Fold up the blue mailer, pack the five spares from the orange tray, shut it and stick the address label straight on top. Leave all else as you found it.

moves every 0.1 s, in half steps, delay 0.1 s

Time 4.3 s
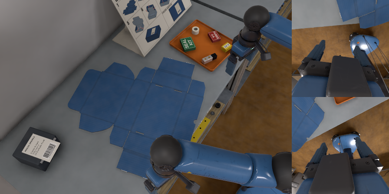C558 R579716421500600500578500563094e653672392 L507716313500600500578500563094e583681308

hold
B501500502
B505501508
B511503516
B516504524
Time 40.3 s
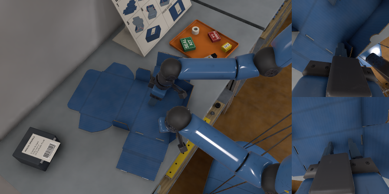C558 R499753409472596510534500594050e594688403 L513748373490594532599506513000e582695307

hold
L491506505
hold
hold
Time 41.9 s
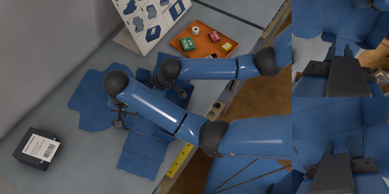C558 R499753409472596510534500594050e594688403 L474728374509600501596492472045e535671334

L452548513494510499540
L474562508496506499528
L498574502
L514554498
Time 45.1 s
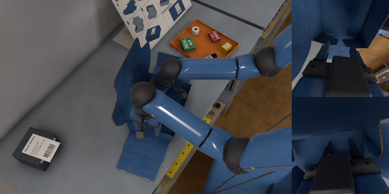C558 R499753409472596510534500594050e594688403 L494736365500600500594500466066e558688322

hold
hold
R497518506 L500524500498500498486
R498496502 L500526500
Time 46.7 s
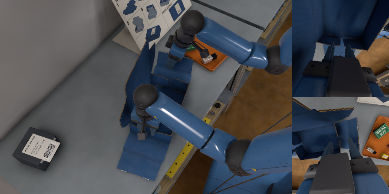C558 R519715435476596513534495594050e604692409 L494738366499600501594502466037e560689321

R534508598503502496500
R531518592503500496500
R522546568
R509568534498500502500
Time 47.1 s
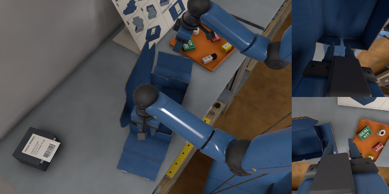C558 R526718453477596514534494594050e606692413 L494738366499600501594502466037e560689321

R492562487489500504500
R478542446482500509500
R470528429478500513500
R468522428474502514500
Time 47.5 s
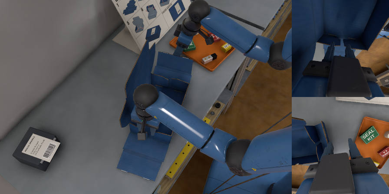C558 R523730446471596503534508594049e610693411 L494738366499600501594502466036e560689321

R466526428471502516500
R466532432473500516500
R466530430475500517500
R466524430479502517500
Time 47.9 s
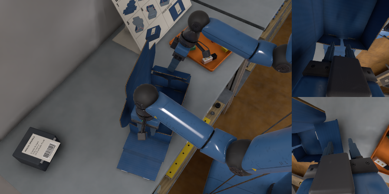C558 R517735432461591485532528590050e613694409 L494738366499600501594502466036e560689321

R470522441494504513500
R474524456511504510500
R483530475525504506500
R491534495534504503500
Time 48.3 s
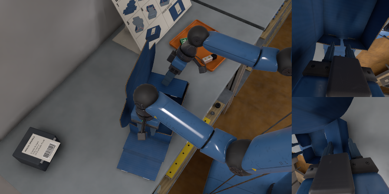C558 R512740420453587487532531589050e616694405 L494738366499600501594501466036e560689321

R495534507536504499500
R496530516536502499500
R500522524537500497500
R504516529535500495460 L500518498
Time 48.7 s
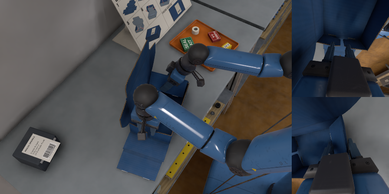C558 R511746422452587512534506594050e618695404 L494738366499600501594501466036e560689321

R503520521523500497460
R502526512510500498460
R503522509505502497465
hold
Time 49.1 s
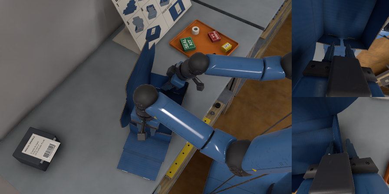C558 R512750425453585525534491594020e618695403 L494738365499600501594502466036e560689321

hold
R499508506
R501512508505502497500
R504516513507502497500
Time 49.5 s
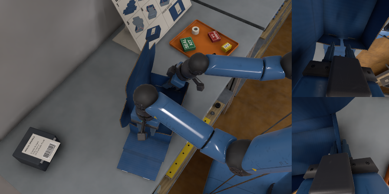C558 R512750425453585523533493594015e618695403 L494738365499600501594502466036e560689321

R506524513507502497504
R506534511
R508544511
R510552512507502495510 L502518502
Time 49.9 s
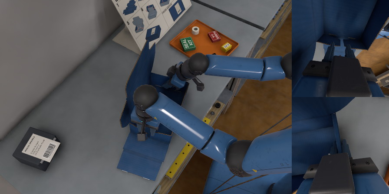C558 R512750425453585523533493594015e618695403 L493738365498600501594502466037e560689321

R510552512
hold
hold
hold
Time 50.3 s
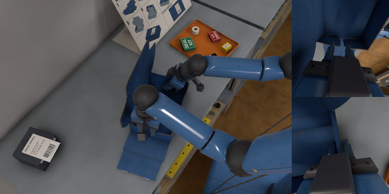C558 R512752425456586525534490594026e617694404 L493738365498600501594502466037e560689321

R505540509503500505491
hold
hold
hold
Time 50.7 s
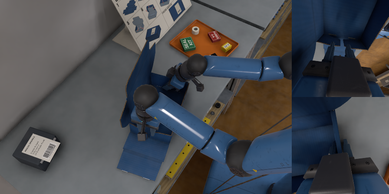C558 R512752425456587523533491594018e617694404 L494738365498600501594502466036e560689321

hold
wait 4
R500524516510502503491
R495514519512502502500
R493510517512502504500
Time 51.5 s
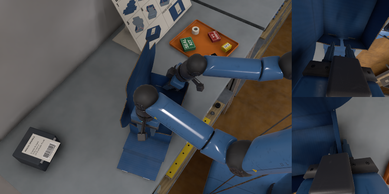C558 R512752425457587525532489594018e616695403 L494738365498600501594502466037e560689321

hold
hold
hold
hold
R498518514
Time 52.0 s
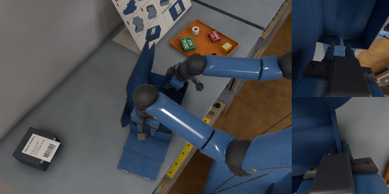C558 R512752425457587524533490594017e616694404 L494738365499600501594502466037e560689321

R500526514
R502534512
R502542512512502504510
hold
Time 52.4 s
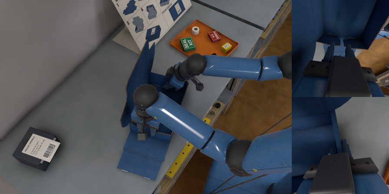C558 R512752425457587524533490594017e616694404 L494738365498600501594502466037e560689321

R504542513
hold
hold
R503542509505500505490
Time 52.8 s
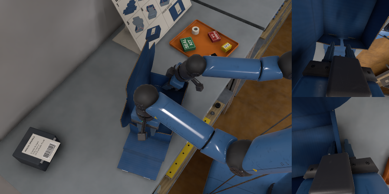C558 R512752426457586527533487593027e616694404 L494738365498600501594502466037e560689321

hold
hold
hold
hold
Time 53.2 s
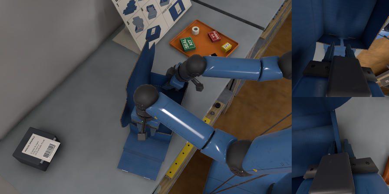C558 R512752425456586526532488594019e616694404 L494738365498600501594502466037e560689321

R504542511
hold
hold
R501534508493502505491 L498512502498500498500
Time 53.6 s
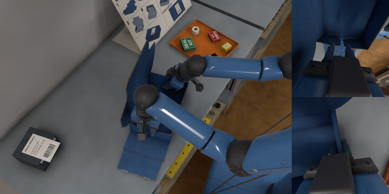C558 R512752426456586526533488594019e616694404 L494738365498600501594502466037e560689321

R499528506483502508500 L494502501500498500500
R499526508489500508500 L497482493500492500500
L500462486500484498500
L497470479500474498500
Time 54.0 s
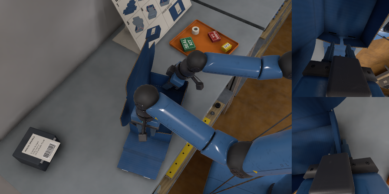C558 R512752425455588517534499594015e617695404 L494733362498600502597503475038e561689320

R499526508503500505495 L491492476501466496500
L490504474501462496500
L488506472499462496500
L488506472498462498500
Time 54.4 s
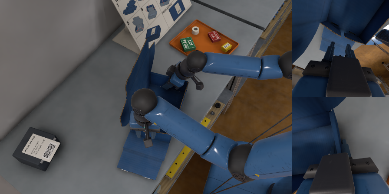C558 R512752425455588518534499594015e617695404 L492732356500600502600500503038e560690318

R499526510 L488504474500462498500
L487506476500462498500
L485510476500462498500
L485512476500464498500
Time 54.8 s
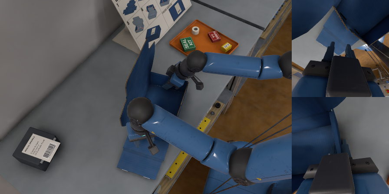C558 R512752425455588518535499594015e617694404 L490734349500600503594499533038e561690315

L487512476500464498513
R499526510503498505504 L487514478501462496500
L487516480501462496500
L485518482500462498500
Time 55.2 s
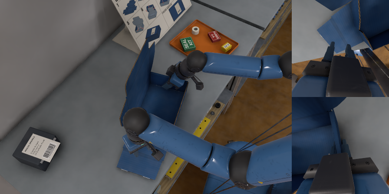C558 R512752425455588518534498594015e617694404 L488736344501600504583497556044e560690313

L485520482498462498500
L487522482498464498500
L487522482500464498500
R499526508 L487522482500462498500
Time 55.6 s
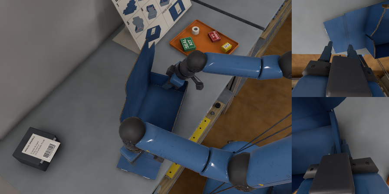C558 R512752425455588518534499594015e617694404 L486740339502600504564496577051e559690312

L485524482500462498500
L486524486500462498500
L488528488500466498500
L491548493500478498500
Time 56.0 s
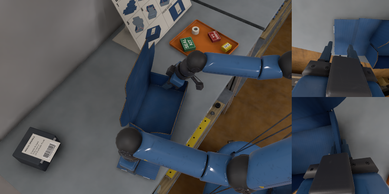C558 R512752425455588518534498594014e617694404 L483745335502600506539494592051e559690311

L492564497500488500500
L496552501
L497530504
L497514504
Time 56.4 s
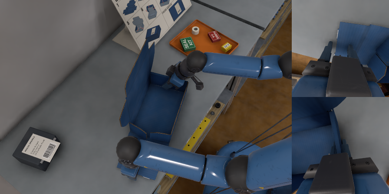C558 R512752425455588518534498594014e616694404 L483755334501600506534494594050e558690310

L499514506
L503514521
L509514534
L508514529
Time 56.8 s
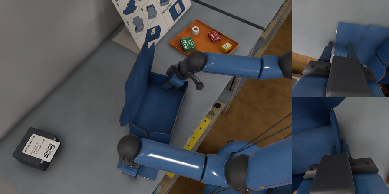C558 R512752425455588518534498594014e616694404 L483755336501600505534495594050e558690311

L505514519
hold
hold
hold
L504514515
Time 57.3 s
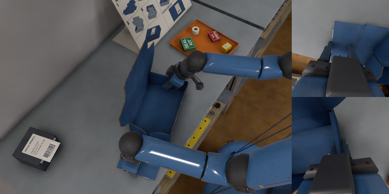C558 R512752425455588518534498594014e616694404 L484755337501600504534496594051e559690311

hold
L504512515
L504500517
L504488517
L504478517
L506474517
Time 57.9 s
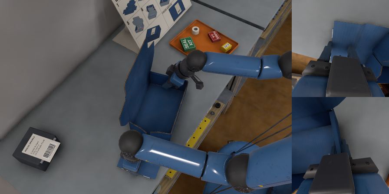C558 R512752426455588517534499594014e617695404 L484753338501600505534495594053e559690312

L507470521505502497500
L508466527507502495500
R499526504 L511468534509502495500
L509474532509502495500
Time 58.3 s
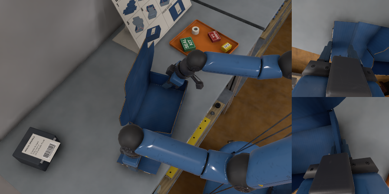C558 R512752426455588517534499594014e616694404 L485745341501600506533494594053e559690312

L498492500
L485512463507500497500
L481530455511500496500
L485544465513500494500
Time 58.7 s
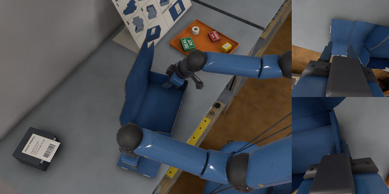C558 R512752426455588517534499594014e617694404 L484744337503599511533489594051e558690310

L490544484511500496500
L497536504507500497500
L506518525
L512500540
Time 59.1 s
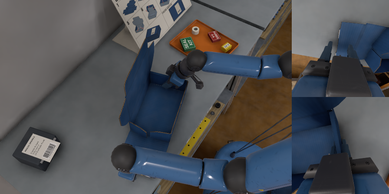C558 R512752426455588517534499594014e617694404 L483752335506598518533481592051e557690309

L512476540496500501500
L510458538493502503500
L517458551494502501500
L521470564492502501500
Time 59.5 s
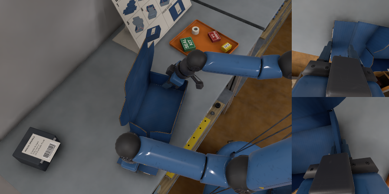C558 R512752426455588517533499594014e616694404 L485745341504599512533487594054e559690312

L522490570487502504500
L521510564485502506460
L508518529493502505460
L495504495501500506460
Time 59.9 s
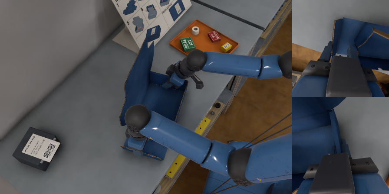C558 R512752426455588517534499594014e617695404 L489741352499600500534501594051e561690316

L491502482505500507460
L491502482505500507460
L493502491501500504500
hold
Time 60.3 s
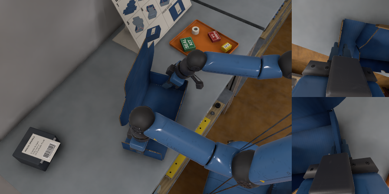C558 R512752426455588517534499594014e616694404 L488741348493600503534500594011e564691314

hold
hold
hold
hold
hold
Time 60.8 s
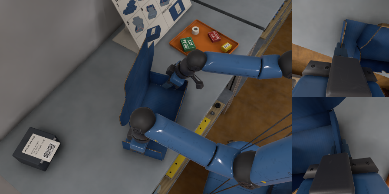C558 R512752426455588517534499594014e617694404 L488741349493600503533500594002e564691314

L498502502
hold
hold
L499494504495502503500
L501484508491502507500
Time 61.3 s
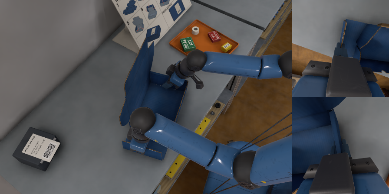C558 R512752426455588517533499594014e617694404 L488741349493600502533500594002e564691314

L500478512489502508500
L500478514488502510500
L503472523487504516500
L505464531485504520500
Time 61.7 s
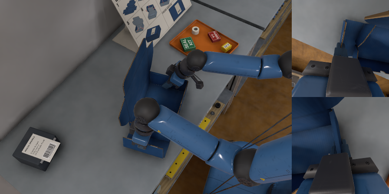C558 R512752426455588517533499594014e617695404 L489736351487599492533512594003e565691316

L510466538483504520500
L512470542483506520500
L513476548483506518500
L515480551485506516500
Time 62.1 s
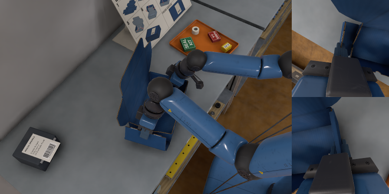C558 R512752425455588516532499595014e617694404 L492728358473594478531530590003e566690322

L516488553485508516500
L517496551485508516500
L511502534493506509500
L504506513500504502540
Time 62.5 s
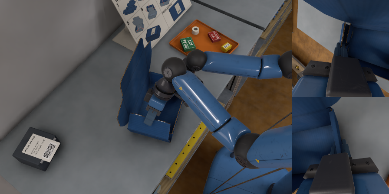C558 R512752425455588516532499595014e617694404 L495724369461586466529546584003e567689328

L501508504502504498540
L502508502504504499540
L502508502504504499540
L497504504502504500540
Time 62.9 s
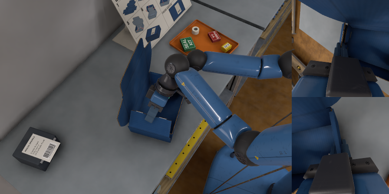C558 R512752425455588516532499595014e617695404 L496725369461586467530545584017e568689327

L495502503500502500527
hold
hold
hold
